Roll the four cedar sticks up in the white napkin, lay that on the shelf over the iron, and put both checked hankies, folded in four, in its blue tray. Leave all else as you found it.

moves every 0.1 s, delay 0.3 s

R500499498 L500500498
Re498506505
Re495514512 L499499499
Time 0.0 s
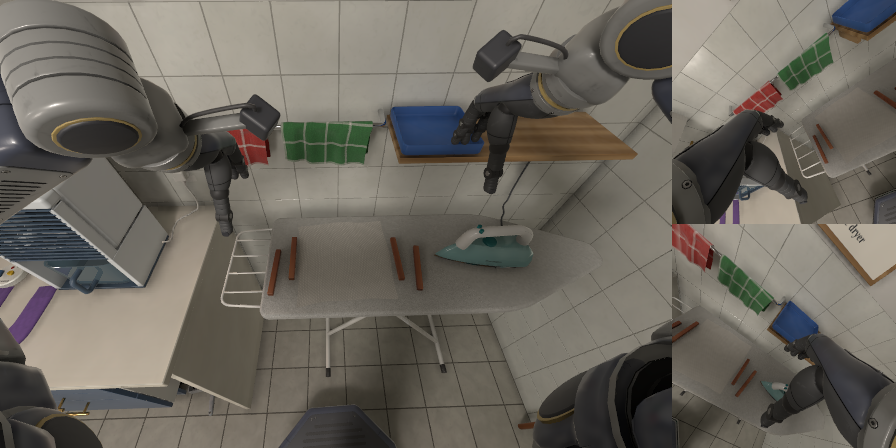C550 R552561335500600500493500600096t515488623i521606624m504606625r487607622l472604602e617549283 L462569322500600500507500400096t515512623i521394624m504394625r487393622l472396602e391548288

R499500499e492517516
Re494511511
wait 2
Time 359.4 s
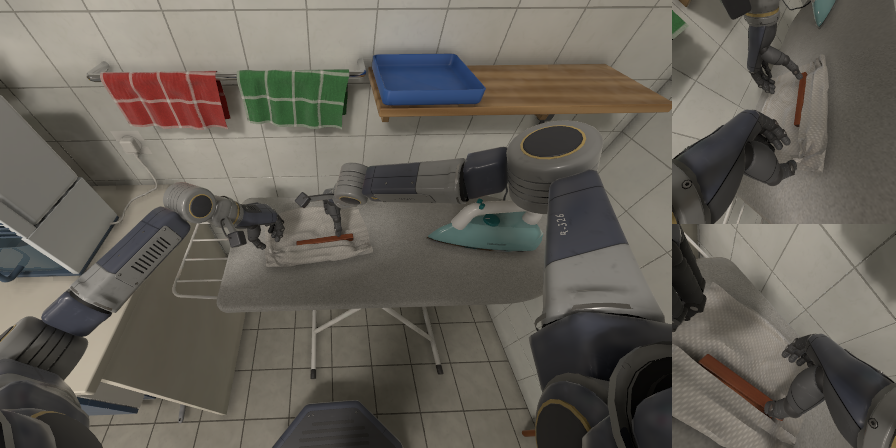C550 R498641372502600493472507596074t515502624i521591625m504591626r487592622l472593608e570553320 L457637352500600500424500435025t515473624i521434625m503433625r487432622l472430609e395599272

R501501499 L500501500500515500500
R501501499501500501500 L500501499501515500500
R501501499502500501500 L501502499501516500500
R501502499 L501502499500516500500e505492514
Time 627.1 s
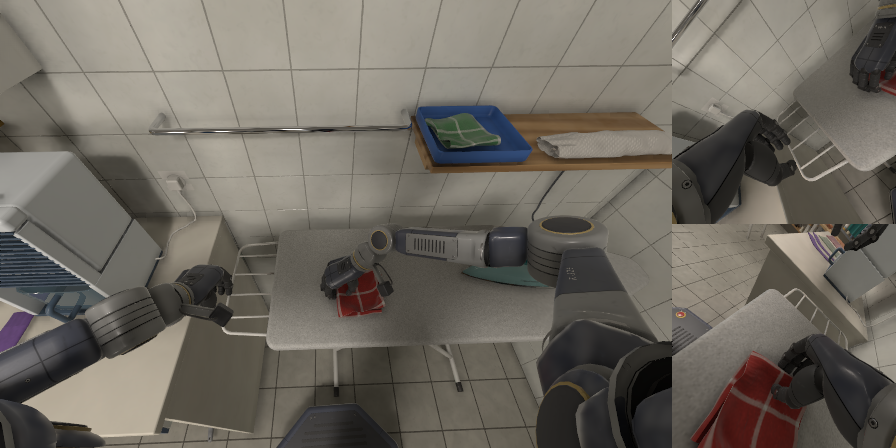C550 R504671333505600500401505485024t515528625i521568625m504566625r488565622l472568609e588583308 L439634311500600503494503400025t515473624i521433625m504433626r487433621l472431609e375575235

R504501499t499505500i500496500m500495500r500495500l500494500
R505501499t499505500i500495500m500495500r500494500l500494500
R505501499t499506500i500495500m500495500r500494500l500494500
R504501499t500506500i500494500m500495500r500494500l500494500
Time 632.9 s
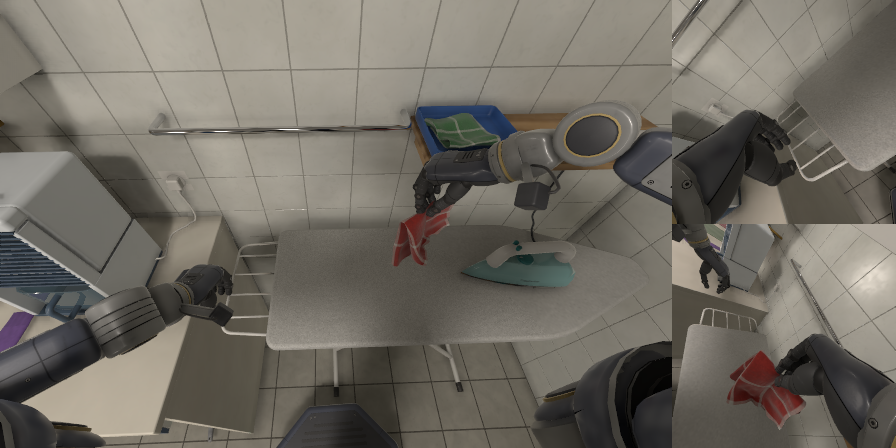C550 R542585334490599507418487556000t514541626i521556626m503554627r487547622l472549610e624542263 L439634311500600503494503400025t515473624i521433625m504433626r487433621l472431609e374575236

R515460506502513502500e500504503
R516462507502513502500e500505506
R516464508502514501500e499503510
R516468509502514501500e498502512
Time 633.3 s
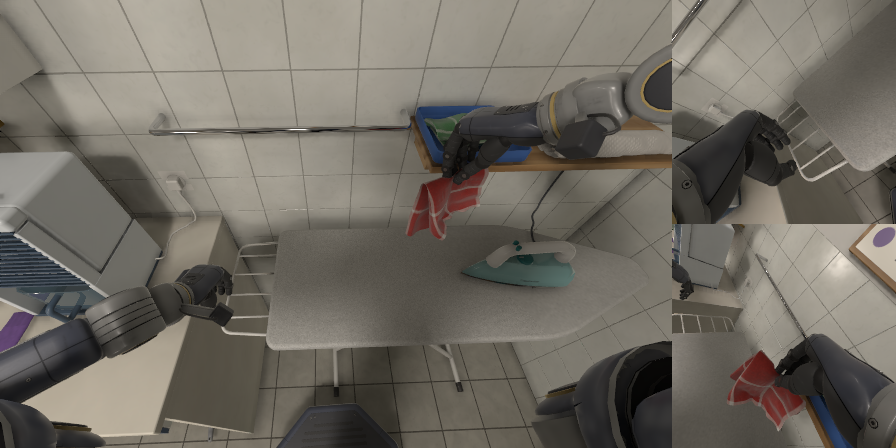C550 R550567337490599512433484572000t514541626i521556626m503554627r487547622l472549610e625542259 L439634311500600503494503400025t515473624i521433625m504433626r487433621l472431609e374575236

R516472509502513502500e498498508
R516476512502512501500e498500511
R517479515502512501500e497503516
R518481521503511501500e495502519
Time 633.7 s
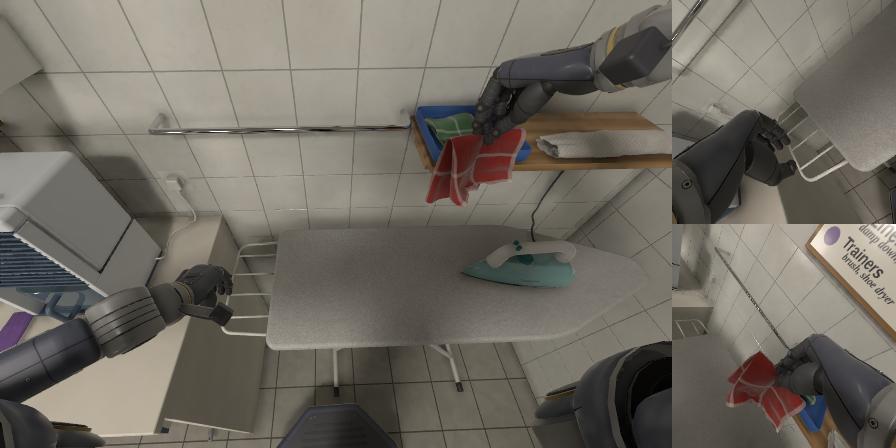C550 R557551341490598518450480584000t514541626i521556626m503554627r487547622l472549610e624544262 L439634311500600503494503400025t515473624i521433625m504433626r487433621l472431609e374575236

R519482527503511500500e494501521
R518484531503511500500e492504526
R516486533503511501500e489507531
R512491533503510501500e487509532
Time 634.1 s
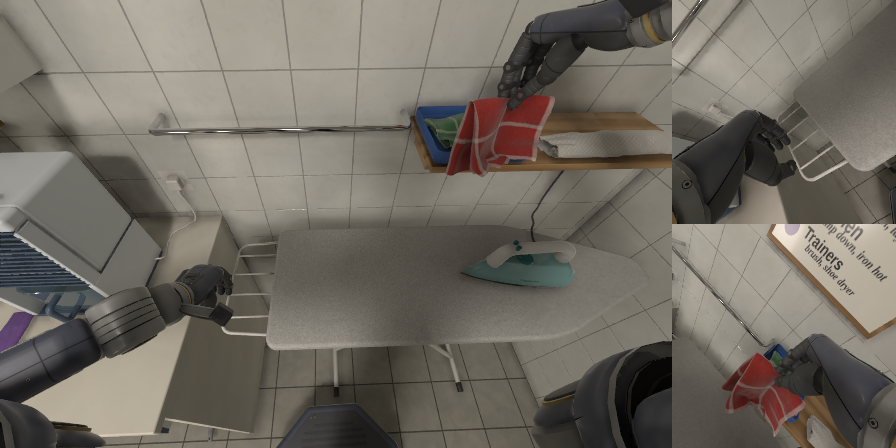C550 R565542350492597523466476591000t514541626i521556626m503554627r487547622l472549610e623544268 L439634311500600503494503400025t515473624i521433625m504433626r487433621l472431609e374575236

R508494532503510500500e488504525
R505497530503507500500e489502520
R503500527503505500500e487508523
R502503526503504500500
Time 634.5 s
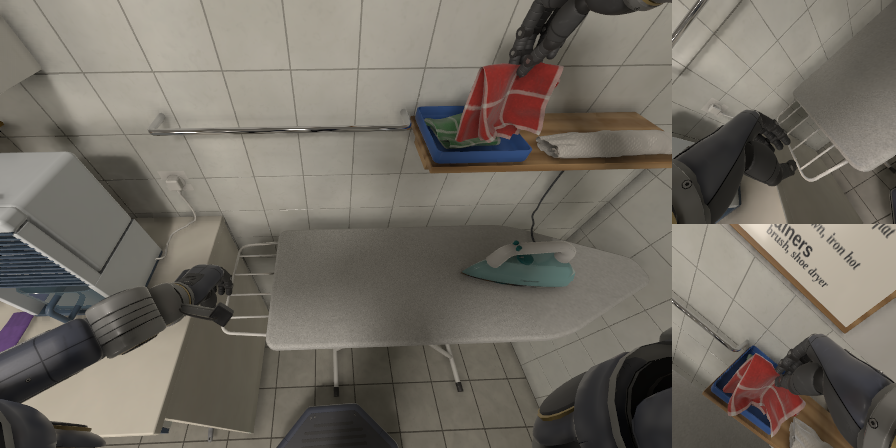C550 R571537366494596527482472594000t514541626i521556626m503554627r487547622l472549610e618547281 L439634311500600503494503400025t515473624i521433625m504433626r487433621l472431609e374575235

R502504527503503499500
R502505526503503499500
R501506525503503500500
R500507524
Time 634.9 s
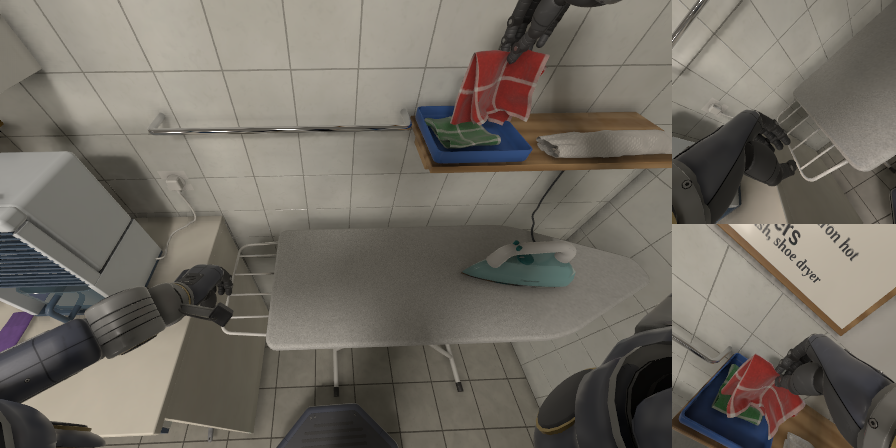C550 R573538379496595531489469594000t514541626i521556626m503554627r487547622l472549610e613549290 L439634311500600503494503400025t515473624i521433625m504433626r487433621l472431609e374575235

R499509524502502500500
R499510522502503500500
R499509519502503500500e493500508
R499505511e496500504
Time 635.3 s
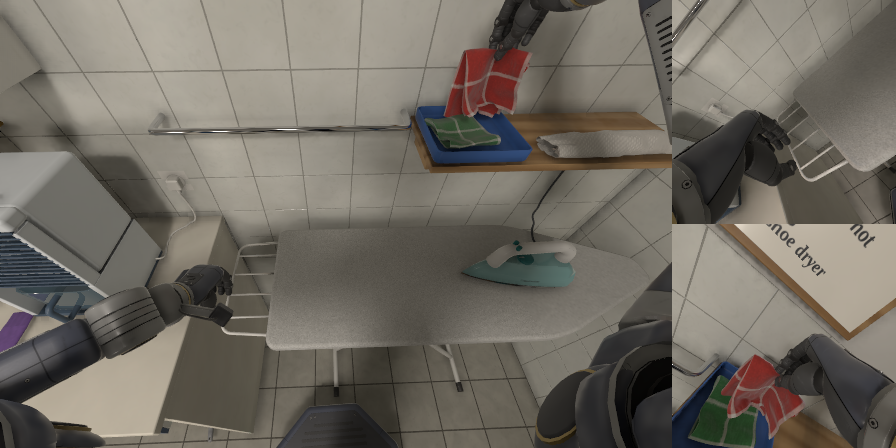C550 R573541391497594534492466594000t514541626i521556626m503554627r487547622l472549610e609550296 L439634311500600503494503400025t515473624i521433625m504433626r487433621l472431609e374575235

hold
hold
hold
hold
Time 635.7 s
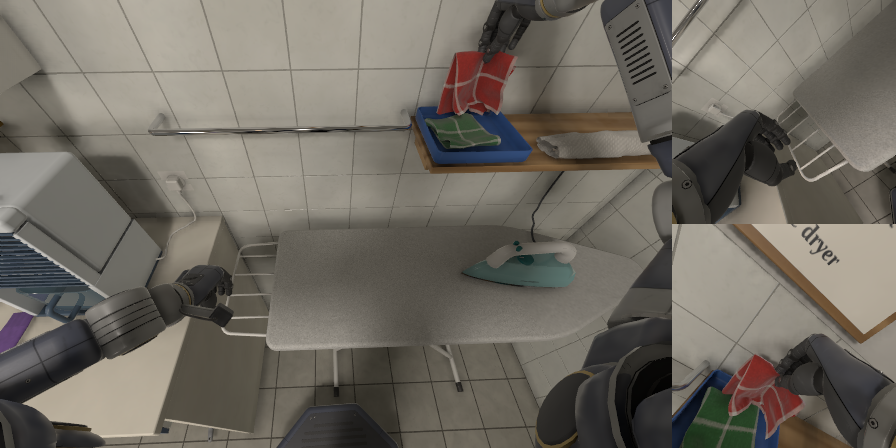C550 R573544398499593536495464593000t514541626i521556626m503554627r487547622l472549610e606551299 L439634311500600503494503400025t515473624i521433625m504433626r487433621l472431609e374575235

hold
hold
hold
hold
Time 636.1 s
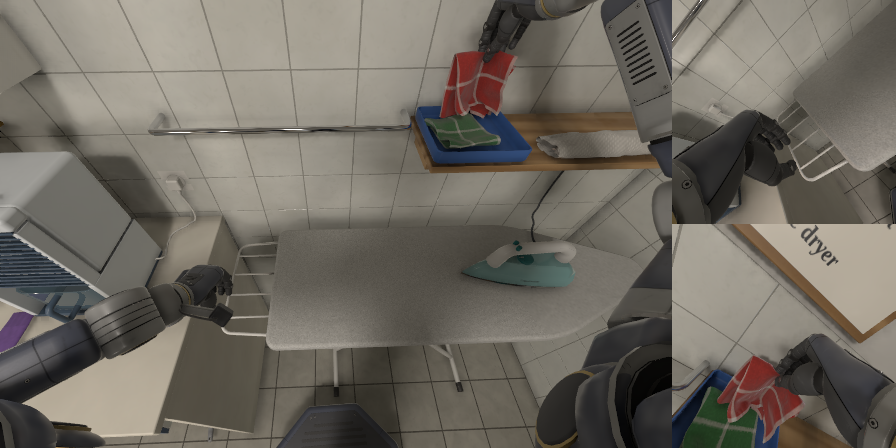C550 R573544398499593536495464593000t514541626i521556626m503554627r487547622l472549610e606551299 L439634311500600503494503400025t515473624i521433625m504433626r487433621l472431609e374575235

hold
hold
hold
hold
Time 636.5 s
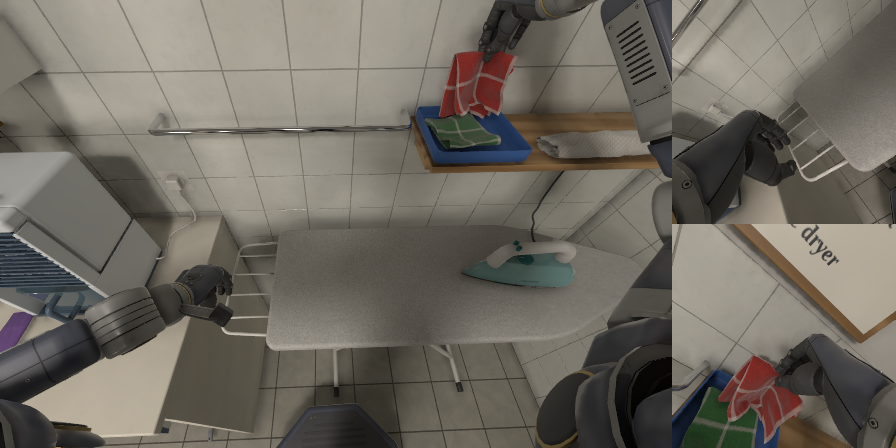C550 R573544398499593536495464593000t514541626i521556626m503554627r487547622l472549610e606551299 L439634311500600503494503400025t515473624i521433625m504433626r487433621l472431609e374575235

hold
hold
hold
hold
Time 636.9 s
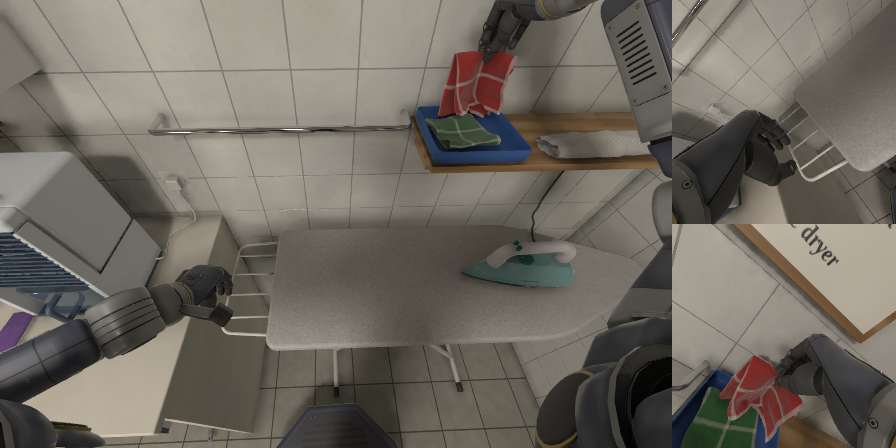C550 R573544398499593536495464593000t514541626i521556626m503554627r487547622l472549610e606551299 L439634311500600503494503400025t515473624i521433625m504433626r487433621l472431609e374575235

hold
hold
hold
hold
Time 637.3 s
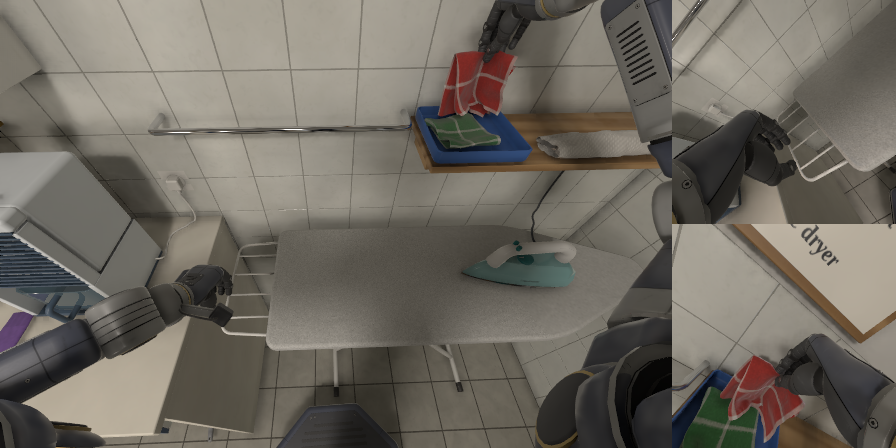C550 R573544398499593536495464593000t514541626i521556626m503554627r487547622l472549610e606551299 L439634311500600503494503400025t515473624i521433625m504433626r487433621l472431609e374575235

hold
hold
hold
hold
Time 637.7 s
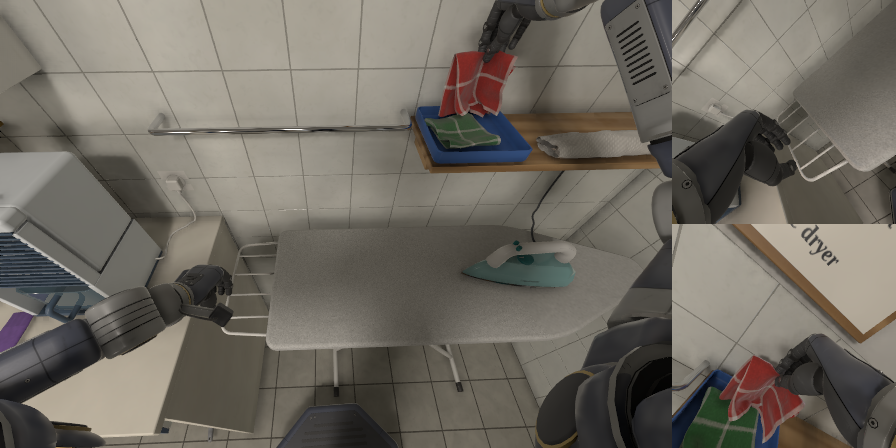C550 R573544398499593536495464593000t514541626i521556626m503554627r487547622l472549610e606551299 L439634311500600503494503400025t515473624i521433625m504433626r487433621l472431609e374575235

hold
hold
hold
hold
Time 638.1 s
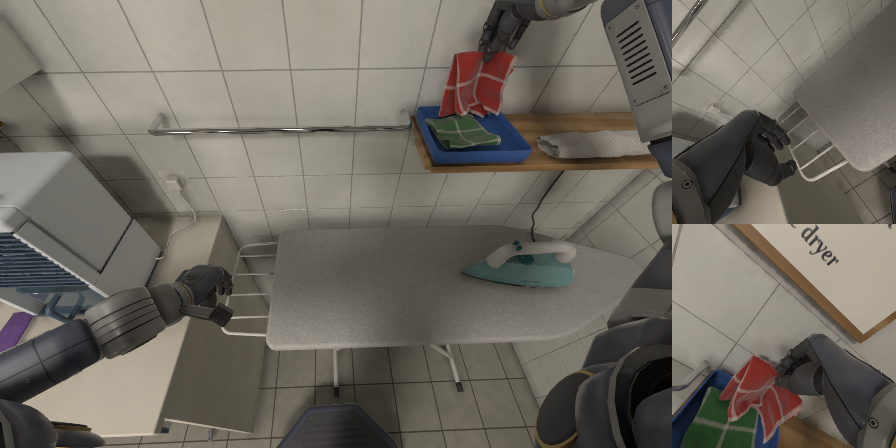C550 R573544398499593536495464593000t514541626i521556626m503554627r487547622l472549610e606551299 L439634311500600503494503400025t515473624i521433625m504433626r487433621l472431609e374575235

hold
R500499490500498500500
R500498482500497500500
R501498479499496500500
R501498480499496500500
R501499482499496500500
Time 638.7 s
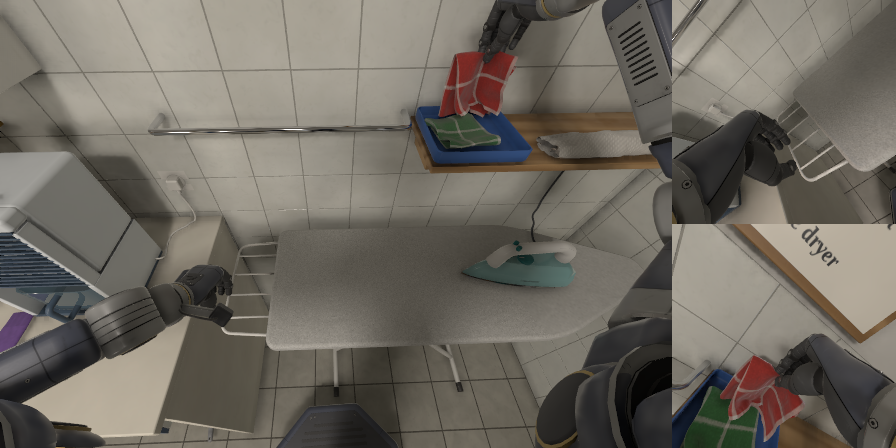C550 R573544397498593536494464593000t514541626i521556626m503554627r487547622l472549610e607552298 L439634311500600503494503400025t515473624i521433625m504433626r487433621l472431609e374575235

R500499483499496500500
R500500483499497500500
R501500482499497500500e507501491
R501500482500497500500
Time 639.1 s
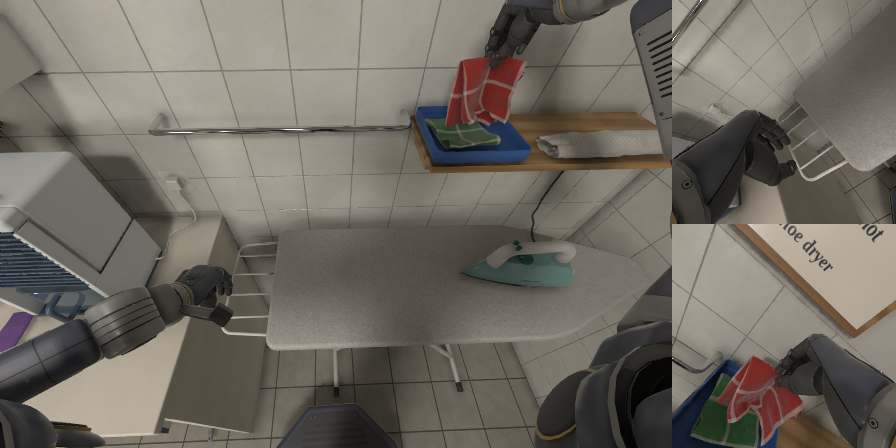C550 R573544389496594535489465593000t514541626i521556626m503554627r487547622l472549610e610554295 L439634311500600503494503400025t515473624i521433625m504433626r487433621l472431609e374575235

R501502482500497500500
R501504483499497500500
R501504486499498500500
R500503490499497500500
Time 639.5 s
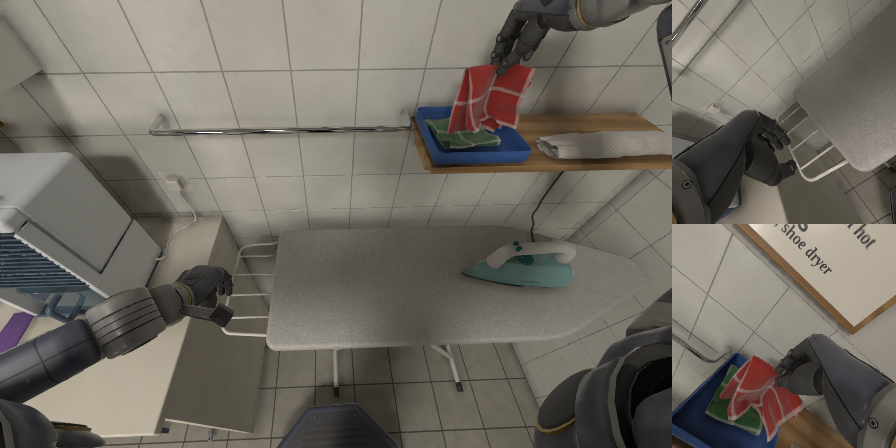C550 R573544381495594534484466593000t514541626i521556626m503554627r487547622l472549610e613556290 L439635311500600503494503400025t515473624i521433625m504433626r487433621l472431609e374575235

R500504493499497500500
R500505497
R500506500499500500500
R500508503
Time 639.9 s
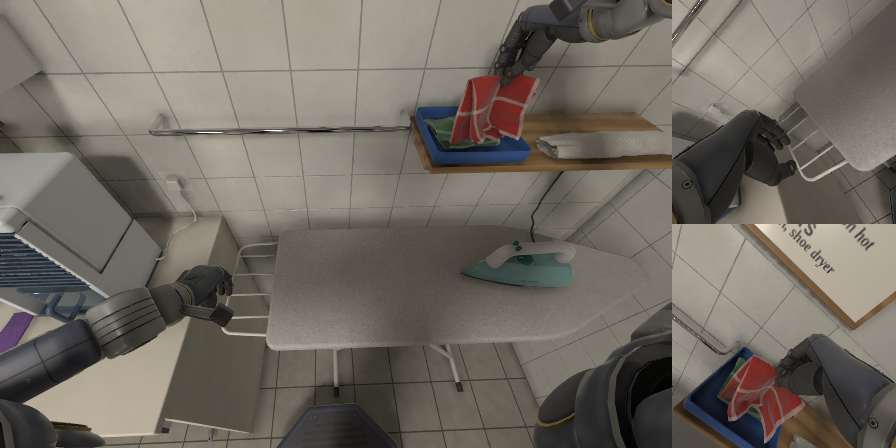C550 R573546376493594533480467592000t514541626i521556626m503554627r487547622l472549610e615559287 L439635311500600503494503400025t515473624i521433625m504433626r487433621l472431609e374575235

R499509504499500500500
R499509505
R500508505
R500507505499500500500
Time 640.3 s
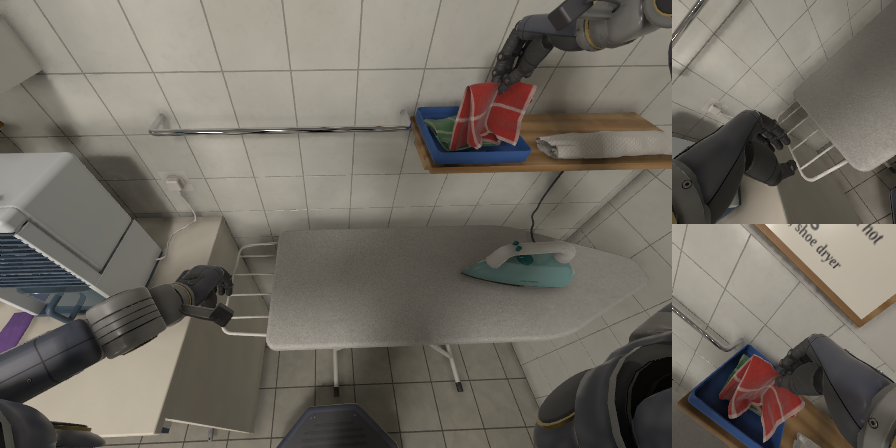C550 R574549376493595531479468592000t514541626i521556626m503554627r487547622l472549610e615561287 L439635311500600503494503400025t515473624i521433625m504433626r487433621l472431609e374575235

R499507505e499499502
R499507506499500499500
R500506506
R499505507
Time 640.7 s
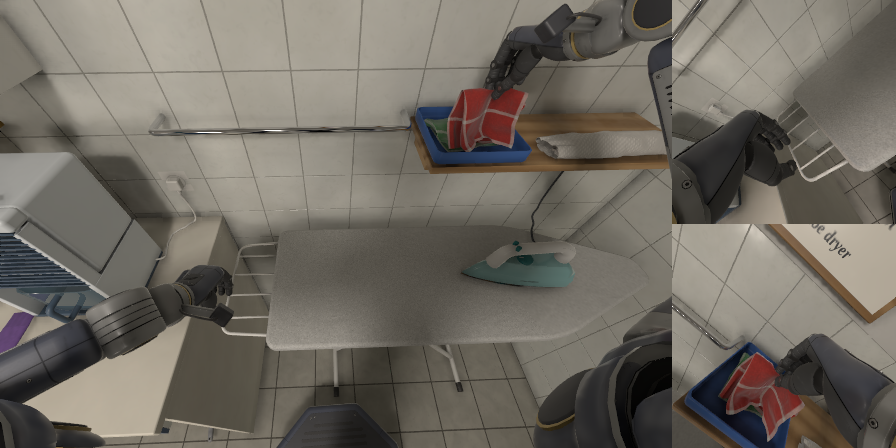C550 R573553379493595530479469593000t514541626i521556626m503554627r487547622l472549610e614563288 L439635311500600503494503400025t515473624i521433625m504433626r487433621l472431609e374575235

R499506507499500500500
R499506507
R499505507499500500500
R500503504
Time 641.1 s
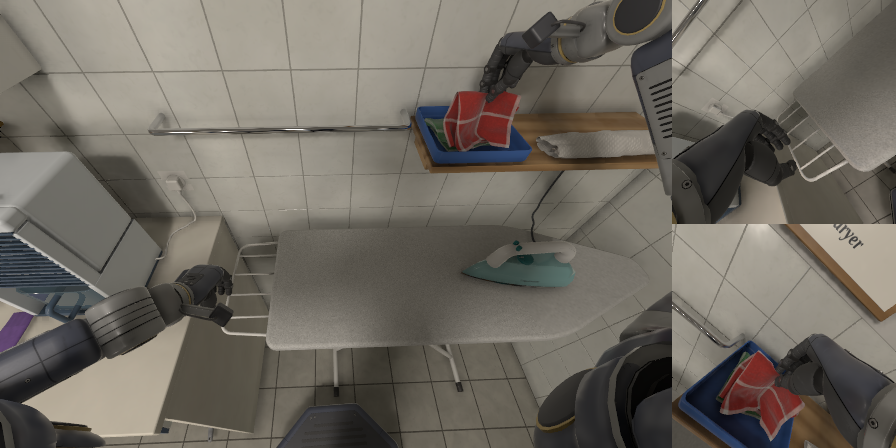C550 R573556382494596529479470593000t514541626i521556626m503554627r487547622l472549610e614562289 L439634311500600503494503400025t515473624i521433625m504433626r487433621l472431609e374575235

hold
hold
hold
hold
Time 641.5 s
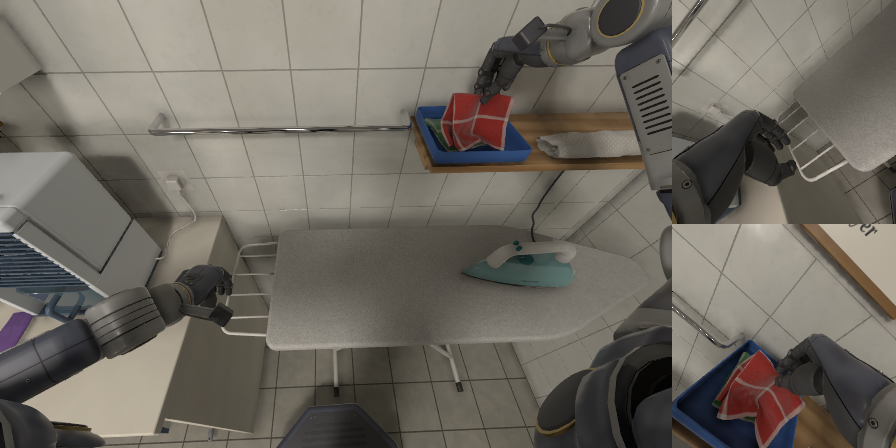C550 R573559385494596527479472594000t514541626i521556626m503554627r487547622l472549610e612563291 L439634311500600503494503400025t515473624i521433625m504433626r487433621l472431609e374575235

hold
R499504504
R499508508499500500500
R499509509
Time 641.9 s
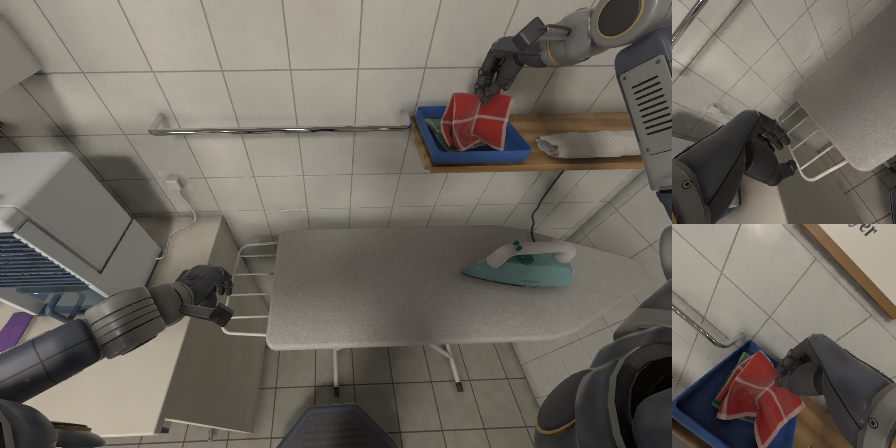C550 R573559385494596527479472594000t514541626i521556626m503554627r487547622l472549610e612563291 L439634311500600503494503400025t515473624i521433625m504433626r487433621l472431609e374575235

R499509508499500499500
R499509507499500499500
R499508507
R500508506499500500500
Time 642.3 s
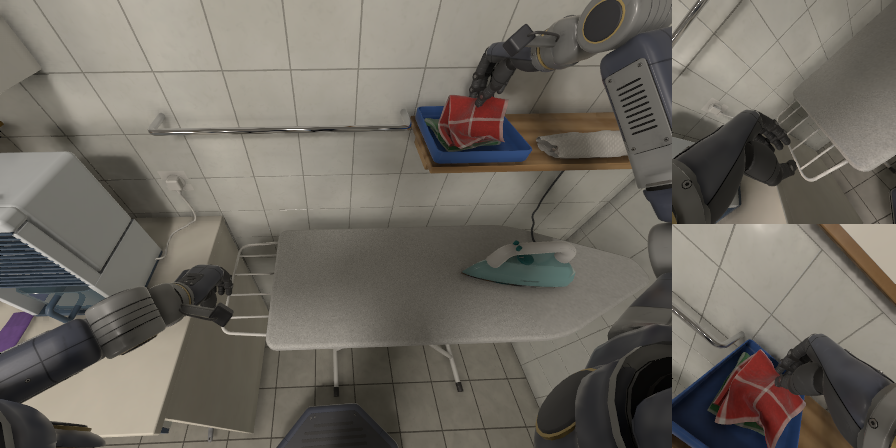C550 R573562389494596526479473594000t514541626i521556626m503554627r487547622l472549610e611564293 L439634311500600503494503400025t515473624i521433625m504433626r487433621l472431609e374575235

R500508505
R499508505499500500500
R499508504
R500507504
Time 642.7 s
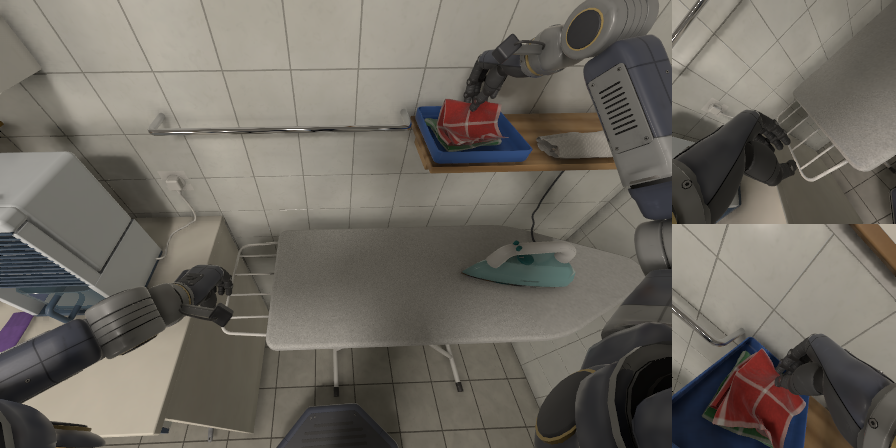C550 R572566392494597524478475594000t514541626i521556626m503554627r487547622l472549610e609565295 L439634311500600503494503400025t515473624i521433625m504433626r487433621l472431609e374575235

R500507504499500499500
R499507504
R499507503499500500500e498500502
R500507502e500499500
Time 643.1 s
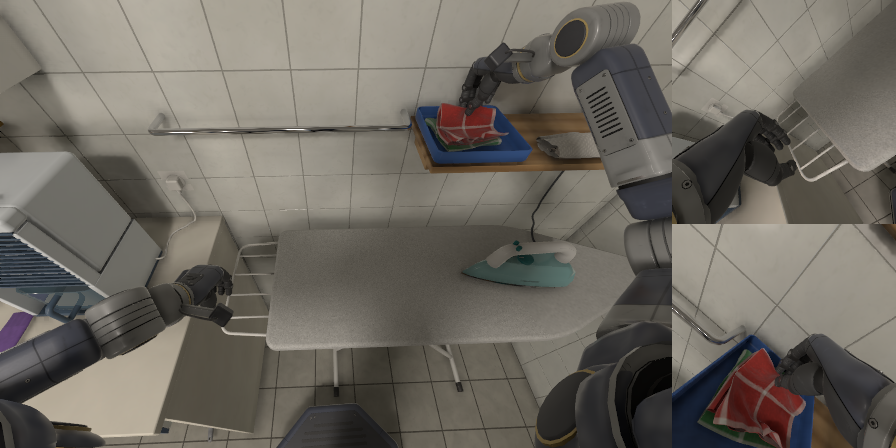C550 R572570395495597523478476595000t514541626i521556626m503554627r487547622l472549610e608566296 L439634311500600503494503400025t515473624i521433625m504433626r487433621l472431609e374575235

R500506502e498500503
R500506502499500500500
R500506501
R500504500
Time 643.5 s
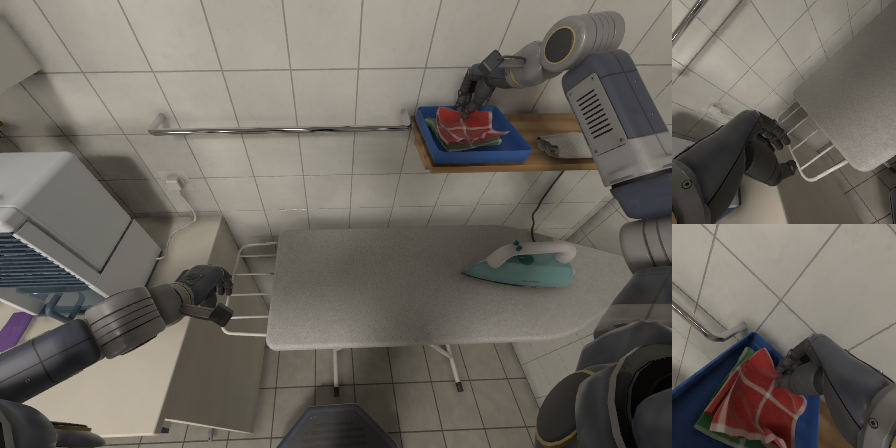C550 R572574397495598522478478595000t514541626i521556626m503554627r487547622l472549610e607566297 L439634311500600503494503400025t515473624i521433625m504433626r487433621l472431609e374575235

hold
hold
hold
Rt502517494i499491496m501493496r500501500l500501500
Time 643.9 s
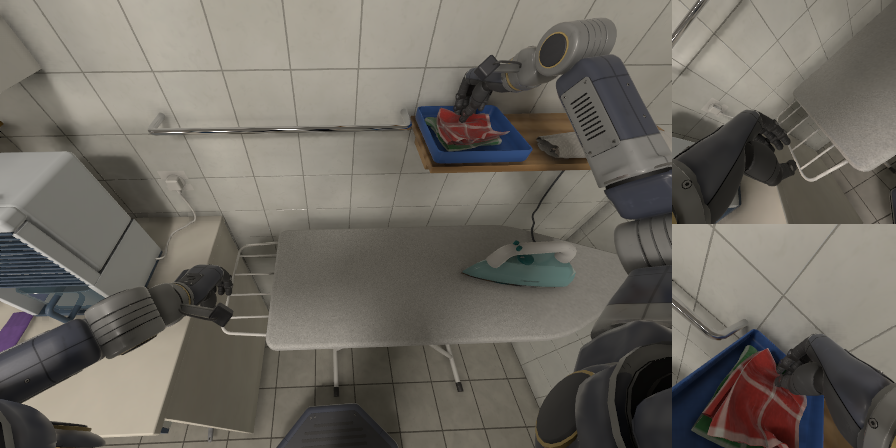C550 R572576398495598521478479595000t514541626i521556626m503554627r487547622l472549610e606567298 L439634311500600503494503400025t515473624i521433625m504433626r487433621l472431609e374575235

Rt502506497i500498498m501500497r500508500l498507501
R500499499t501493498i500505499m501508498r500514500l499514500
Rt501489499i500508500m501510499l500515500
Rt501487499i500508500m501510500r500508499
Rt500493500i500504500m500504500r500506500l501505499
Rr500504500
